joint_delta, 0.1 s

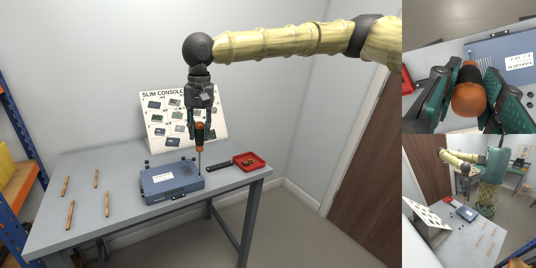R joints 108 60 72 115 97 86 -69, 662 -292 223, 0 -2 -100, 83 55 -1, 30. Torso joints 665. Base. Camera 329 110 472, 57 -70 -44, -77 -63 1

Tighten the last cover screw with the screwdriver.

R499499501500501498241492 B500500500
